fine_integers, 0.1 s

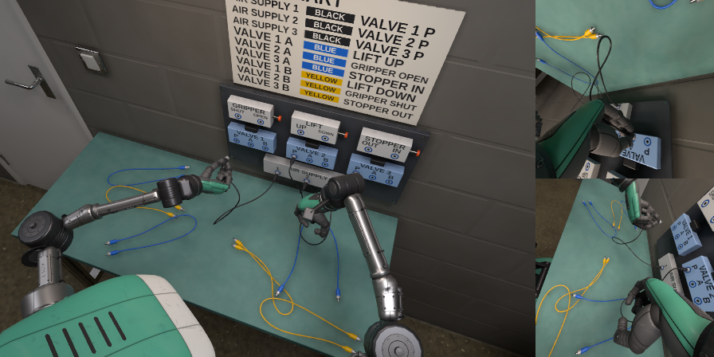R 528 -205 223, -23 -22 -95, 45 84 -30, 12, tips 17 28 106, 17 67 108, 6 43 74, -10 40 66, -21 39 59. L 653 106 229, 100 -1 0, 1 59 81, 4, tips 14 -37 125, 24 -56 126, 6 -57 126, -10 -43 56, -22 -41 51. Base. Camera 39 -258 1104, 56 20 -80, 33 -94 -1
52842,-20539,22252,-7395,-28472,4061,1228,1711,2767,10608,1730,6654,10758,629,4336,7416,-1013,4044,6605,-2131,3940,5918,65305,10553,22931,7429,14379,7214,366,1399,-3737,12492,2423,-5555,12610,628,-5652,12585,-990,-4286,5587,-2171,-4149,5084,0,0,0

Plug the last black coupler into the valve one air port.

52925,-20496,22193,-7373,-28413,4082,1230,1709,2767,10607,1739,6659,10738,628,4346,7437,-1017,4049,6624,-2099,3942,5917,68263,10587,22883,7433,14363,7215,0,1599,-5137,11992,2201,-4738,12295,575,-5042,12288,-1002,-4312,5575,-2119,-4109,5144,5,3,1
